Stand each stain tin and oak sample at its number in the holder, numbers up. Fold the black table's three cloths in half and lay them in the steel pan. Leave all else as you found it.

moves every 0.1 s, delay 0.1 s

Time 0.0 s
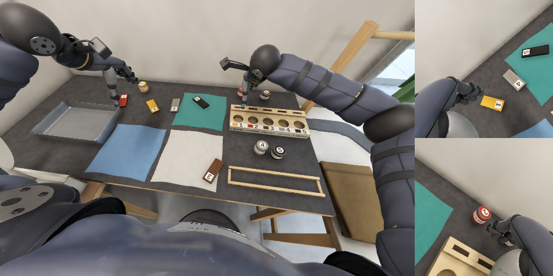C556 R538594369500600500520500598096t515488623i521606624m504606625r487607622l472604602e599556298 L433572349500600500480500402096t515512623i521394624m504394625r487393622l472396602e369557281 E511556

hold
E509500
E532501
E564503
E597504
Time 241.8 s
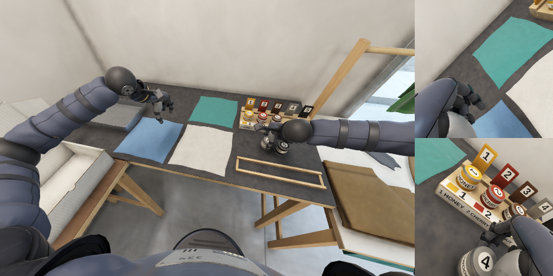C550 R567620348501600505523494597040t515518624i524573625m506574625r490540564l479539558e623543279 L457594362500600500460500408034t515487625i515419625m506456574r490460566l478461559e383569296 E505550

Rt501520496i499490498m499490498r500500497
Rl501500498
Rr500500497l500500498
R501498500t502520496m500490497l500500498
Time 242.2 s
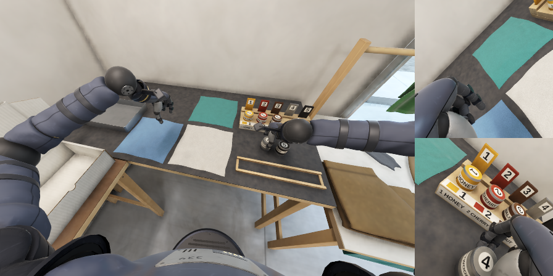C550 R567620348501600505523495597039t515519624i524572625m506574625r490540561l479539555e623543279 L457594362500600500460500408034t515487625i515419625m506456574r490460566l478461559e383569296 E505550

R500492500
R500484500r500501497l500501498
R500476500e501486495
R500470500
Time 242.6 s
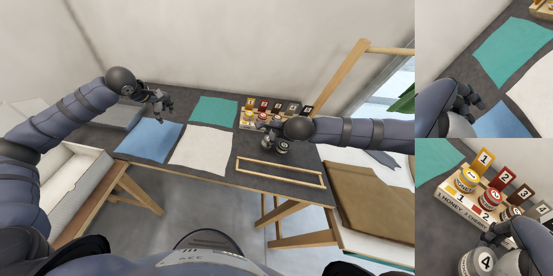C550 R567615348501600505523495597039t515519624i524572625m506573625r490540558l479540553e624540278 L457594362500600500460500408034t515487625i515419625m506456574r490460566l478461559e383569296 E505550

R501466500r499501499l500501499
R503466503
R510473508
R518483514499500500500r500502499l500501499
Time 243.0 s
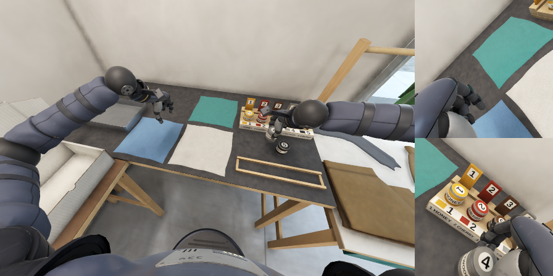C550 R568601350501600506523494597039t515519624i524572625m506573625r490541557l478541552e625534274 L457594362500600500460500408034t515487625i515419625m506456574r490460566l478461559e383569296 E505550

R524492520
R528497524
R530499525
R530499525e501500499
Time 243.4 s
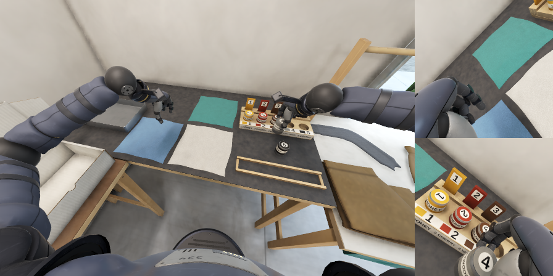C550 R579598358501600504523496597039t515519624i524572625m506573625r490543556l478542551e626535272 L457594362500600500460500408034t515487625i515419625m506456574r490460566l478461559e383569296 E505550

R530499524e499500502
R530499524e499501502
R531500525e498502504
R530501525
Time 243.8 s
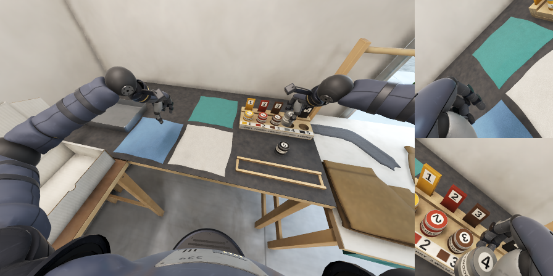C550 R593598369501600504523496597039t515519624i524572625m506573625r490543556l478542551e625535274 L457594362500600500460500408034t515487625i515419625m506456574r490460566l478461559e383569296 E505550

R526505522
R522509517
R514516511
R507521506
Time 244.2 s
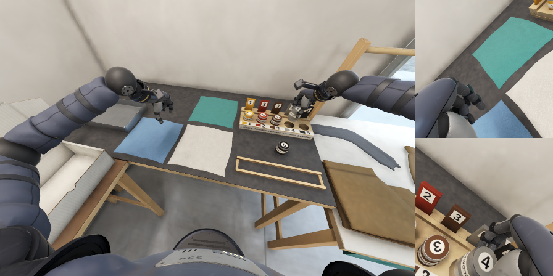C550 R604601378501600504523496597039t515519624i524572625m506573625r490543556l478542551e623538278 L457594362500600500460500408034t515487625i515419625m506456574r490460566l478461559e383569296 E505550

R503521502
R501518500
R500510500
hold
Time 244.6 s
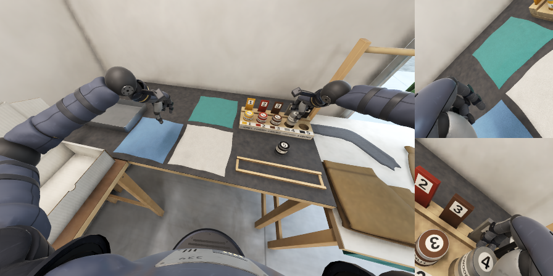C550 R605610379501600504523495597039t515519624i524572625m506573625r490543556l478542551e623541279 L457594362500600500460500408034t515487625i515419625m506456574r490460566l478461559e383569296 E505550

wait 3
R500500499
hold
R500501500
R500502500
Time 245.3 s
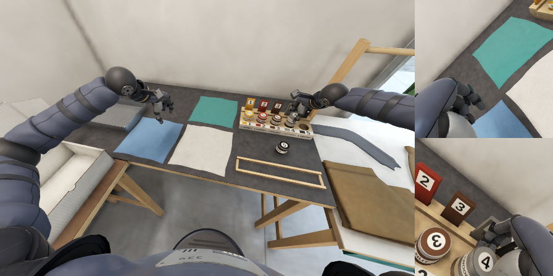C550 R605610379501600505523495597039t515519624i524572625m506573625r490543556l478542551e623541279 L457594362500600500460500408034t515487625i515419625m506456574r490460566l478461559e383569296 E505550

R500502500t500520495
R500502499499500500500
hold
hold
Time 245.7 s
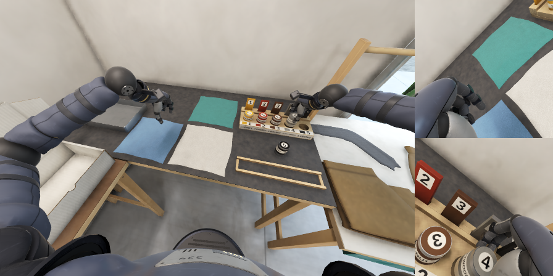C550 R605611379501600504523496597039t515519624i524572625m506574625r490543556l478542551e623542279 L457594362500600500460500408034t515487625i515419625m506456574r490460566l478461559e383569296 E505550

R499499500
hold
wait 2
R500500500
R500502500
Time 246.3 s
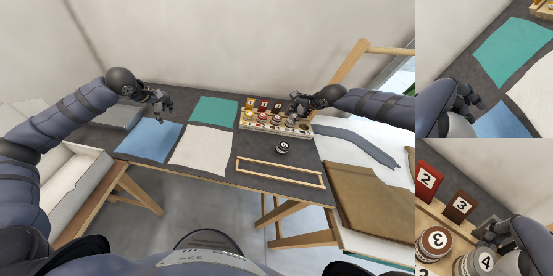C550 R605611379501600504523496597039t514519624i524572625m506574625r490543556l478542551e623542280 L457594362500600500460500408034t515487625i515419625m506456574r490460566l478461559e383569296 E505550

R500504500
R500505500
R500505499t502520496
R500504499
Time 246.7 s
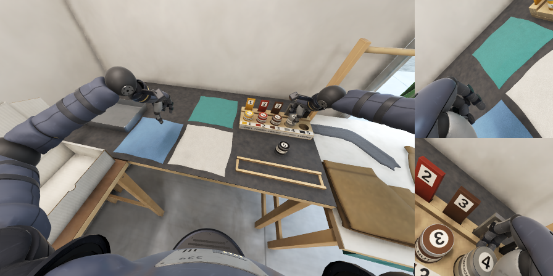C550 R605613379501600504523496597039t514519624i524572625m506574625r490543556l478542551e623543280 L457594362500600500460500408034t515487625i515419625m506456574r490460566l478461559e383569296 E505550

R500503500
R500504500
R499504500
R499504500
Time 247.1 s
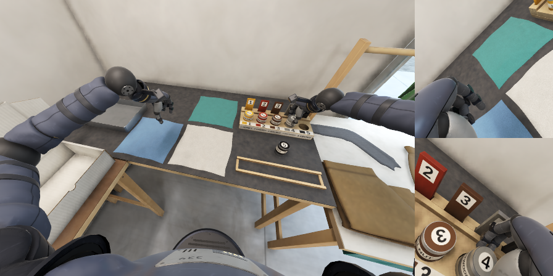C550 R605615379501600504523496597039t515519624i524572625m506574625r490543556l478542551e623543280 L457594362500600500460500408034t515487625i515419625m506456574r490460566l478461559e383569296 E505550

R500504500
R500504500
R500503500
R500501500501500500500
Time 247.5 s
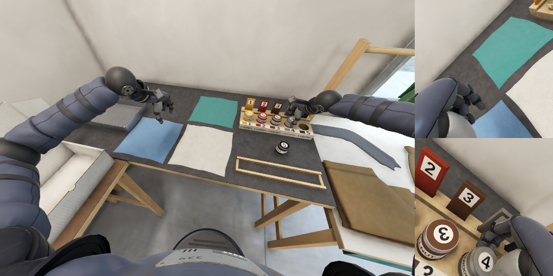C550 R604617379501600504523496597039t515519624i524572625m506573625r490543556l478542551e622544281 L457594362500600500460500408034t515487625i515419625m506456574r490460566l478461559e383569296 E505550

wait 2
Rt501515497i499493499m500493498
Rt500505499i499498499m500497499
Rt500499500i500501500m500501500
Rt500498500i500502500m500502500
Rt500497500i500503500m500503500
Rt500496500i500504500m500504500
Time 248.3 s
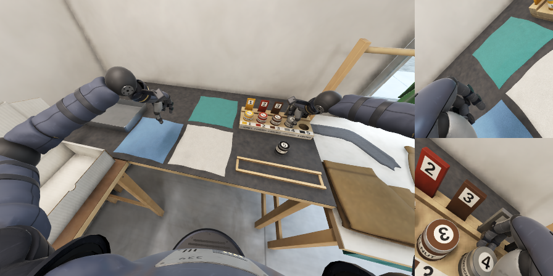C550 R605617379501600505523495597044t515516624i524574625m506576625r490543556l478542551e623544280 L457594362500600500460500408034t515487625i515419625m506456574r490460566l478461559e383569296 E505550

Rt500494500i500507500m500506500r500498504l501498503
Rt500496500r500499503l501497504
Rr500498507l500499504
Rr500500504l500499502
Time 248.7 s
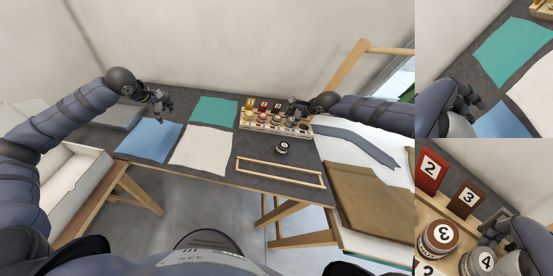C550 R605617379501600505523495597055t515511624i524581625m506581625r490541560l478540555e623544280 L457594362500600500460500408034t515487625i515419625m506456574r490460566l478461559e383569296 E505550

Rr500500504l500500502
Rr500500502
Rr500500502l500500502
Rr500500502
Rr500500502l500500502
R500499499r500499501
R500493499r500499501l501500501
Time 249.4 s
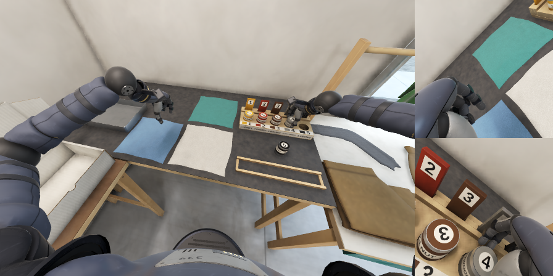C550 R604617379501600505523495597055t515511624i524581625m506582625r490541565l478540558e623544280 L457594362500600500460500408034t515487625i515419625m506456574r490460566l478461559e383569296 E505550

R500485500
R499478499l501500501e501488496
R498476496i500501500m500501500l500499501
R494479489
